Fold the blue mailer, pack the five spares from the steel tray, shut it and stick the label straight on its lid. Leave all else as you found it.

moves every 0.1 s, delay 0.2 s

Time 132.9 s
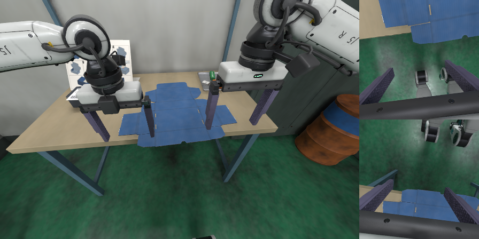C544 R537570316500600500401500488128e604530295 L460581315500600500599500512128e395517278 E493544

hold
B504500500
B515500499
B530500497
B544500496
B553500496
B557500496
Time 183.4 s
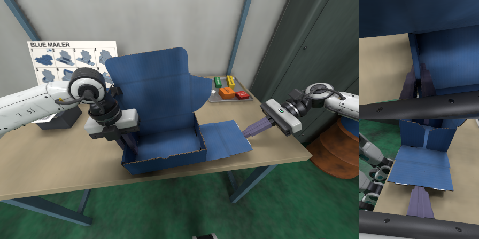C544 R555599327424564489486500599000e630546263 L459602313510600501599490513009e387546275 E493544

R477481497 L501502500499500505500
R475485497 L501502500499500505500
R473489496 L501502500499500504500
R472492496
R471497496
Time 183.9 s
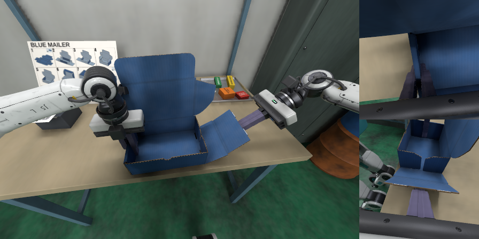C544 R541588325424564489486500599000e629544266 L459602313501600500599499514009e392544279 E493544

R471502496
R471506496e494499511
R472510496e494501510
R478508497 L500502500500500500500
hold
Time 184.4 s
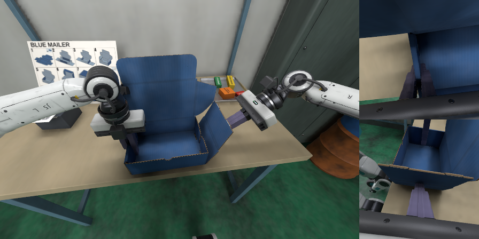C544 R525590323424564489486500599000e625545272 L459602313500600500599500514009e392544280 E493544

R498501500
hold
hold
R500499499507498502514
R500497499515495504516
R499497499517494505500
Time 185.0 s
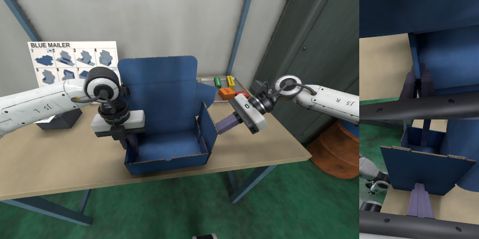C544 R523591322424564490486499599000e625546272 L459603313500600500599500514009e392544279 E493544

R499496499517494505521
R499496498516494505500
R499496499516494505513
R499496499517494505500
R499496499517494506506
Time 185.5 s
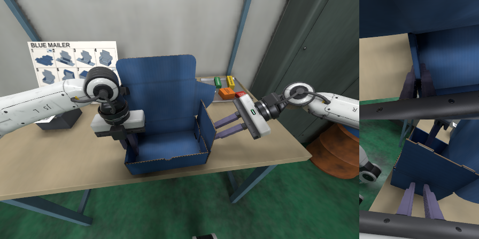C544 R523589321419558501477466591026e629546265 L459603313500600500599500514009e392544279 E493544

R499495498516494506500
R499496498516494505505
R499496498517494505500
R499496498517494505504
R499496497516494505500
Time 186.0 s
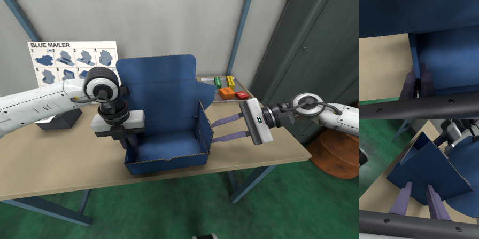C544 R522587321414550509473439574037e631546260 L459603313500600500599500514009e392544279 E493544

R499495497516494504503
R497497498513493498500
R495499498509492492504
R493501498506492488500
R493502498504492485500
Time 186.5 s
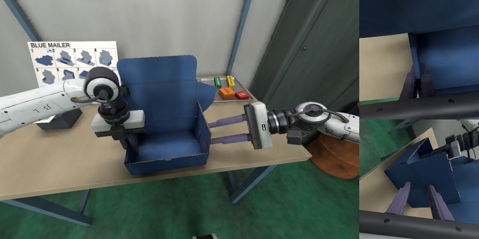C544 R521585319411543511467419548048e632547258 L459603313500600500599500513009e392544279 E493544

R492502498504492484500e489496526
R492502499504492484500e487494528
R493503499504491483500e485496529
R494505499504491483500e482496530
R494506500504491484500e481495529
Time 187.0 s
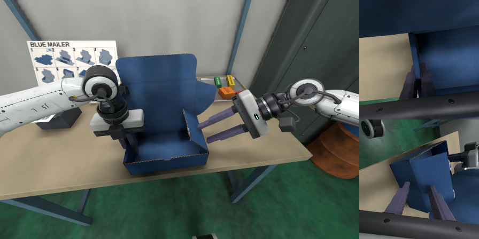C544 R518584319425566504439429534048e626544271 L458602313500600500599500513009e392544279 E493544

R495507500504491484500e480495528
R495507501504491484500
R495508501504491484500
R496508501504491483500
R497507502503491483495
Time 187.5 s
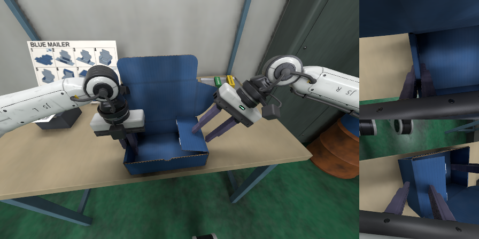C544 R516586319445584499418446518048e617542283 L458602313499600500599501513009e392544280 E493544

R498509502503491483500
R499512502503492483493
R500513502503492483500
R500514502502492484497
R501516502502493484500
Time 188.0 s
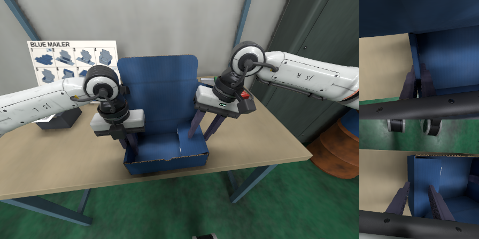C544 R515590320477597498403477498041e599536299 L459602313500600500599500513009e392544280 E493544

R501516502502494486500
R501517501501496491500
R502517501
R502513501
hold
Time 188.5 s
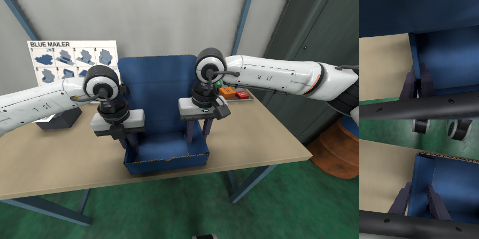C544 R515598321500600500401499486039e588535304 L459602313500600500599500513009e392544280 E493544

hold
hold
R502500500500500499461
R504499501
R505499501
R506498501
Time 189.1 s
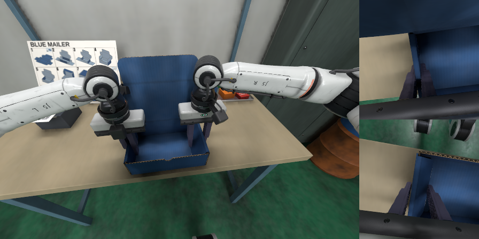C544 R516600321500600500401500486039e589536304 L459602313500600500599500513009e392544280 E493544

R506498501
R506499501
R505500501
hold
hold
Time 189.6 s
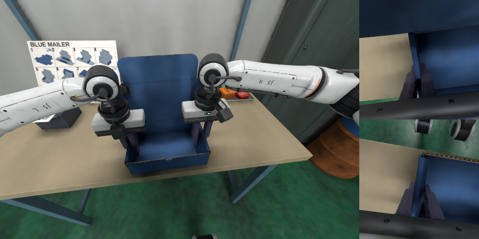C544 R517599321499600499401499486021e591536303 L459602313501600500599499513009e392544280 E493544

hold
hold
hold
hold
R499503500500499500497
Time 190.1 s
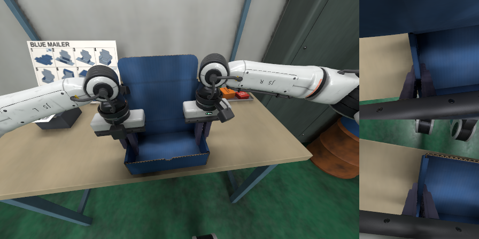C544 R518599322500600500401500487009e591535303 L459602313500600500599500513009e392544280 E493544

R499506500
R499509500
R499512500
R499514500500500500505
R499515499
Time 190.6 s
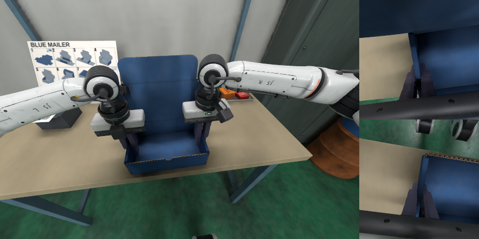C544 R518599322501600500401501487010e590536303 L459602314500600500599500514009e392544280 E493544

R500512499
hold
hold
hold
R500504499499499500490 L500501501
R500501499 L500501500500500500519
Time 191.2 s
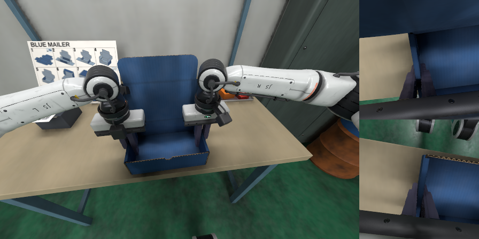C544 R518602322500600500401500487009e591537303 L459602313500600500599500514009e392544280 E493544

R500500499
hold
hold
R500500500500500500500
hold
L500497500
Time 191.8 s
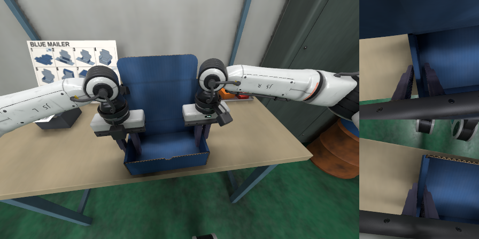C544 R518601321500600500401500486009e591537303 L459602313500600500599500514028e392544279 E493544

L500484500
L500469501
Re499500500 L501463501e503478503
L500463500e502472501
L500463500e502466499
R500500502 L498465497501498500472e500464495
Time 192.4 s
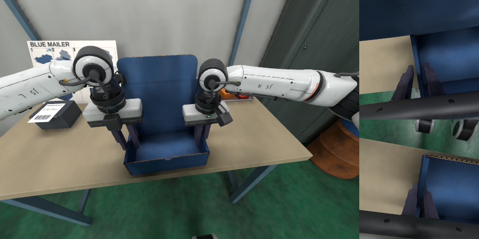C544 R518602321500600500401500486009e591537303 L459589313500600500599500513028e393535280 E493544

R498500513 L490470485505491500500e486471483
R496500526 L480475472510484500500e471483471
R494500535500501500500 L476478466513481499500
R494501542 L477480467512481499500
R494501546501501500500 L486488480507488500500
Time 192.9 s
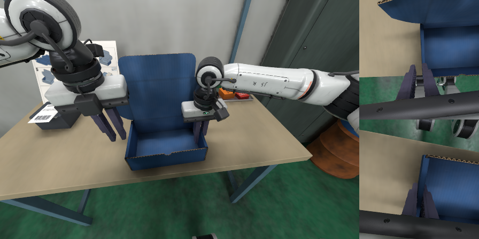C544 R517602329500600499401500486009e587537304 L453572305500599512595497530000e383522269 E493544

R494501548 L495497494
R494501548
R494501545501501500500 L500501500
R494501539
R496501531501500500519
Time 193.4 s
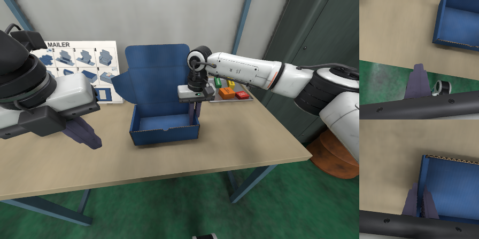C544 R514602355500600499401500487009e571537309 L448568298498598521590493543000e380520264 E493544

R498501518
hold
hold
hold
hold
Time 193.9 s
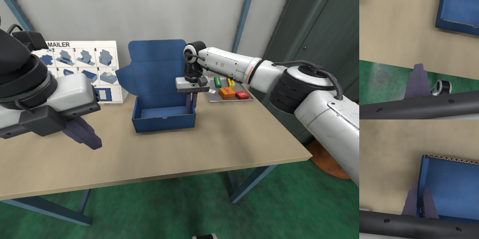C544 R513602365500600500401500488009e563537309 L448568298498598521590493543000e380520264 E493544

hold
hold
hold
hold
R500496500
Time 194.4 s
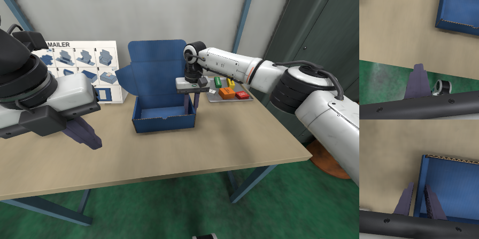C544 R513602365500600500401500488028e563537309 L448568298498598521590493543000e380520264 E493544

R500477501
R499457501
R500449497
R501452492
R503462480500501500500
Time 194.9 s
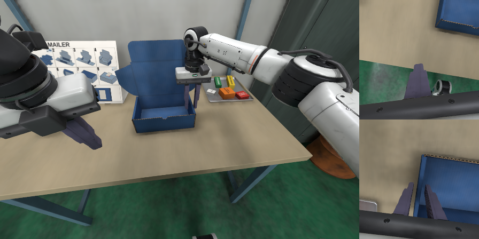C544 R513589365500600500401500488028e562532309 L448568298498598521590493543000e380520264 E493544

R505472468500503500472
R508482464501511501500e535489494
R510490464501519502500e538494492
R512495466501525503500
R512497468501529504500
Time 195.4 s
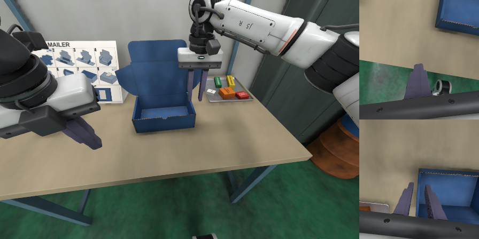C544 R516572349498600503400498504021e577522306 L448568298498598521590493542000e380520264 E493544

R512498469501530504500
R512498470501531504500
R512497470502531504500
R512497470502530503500
R512497470501530503500
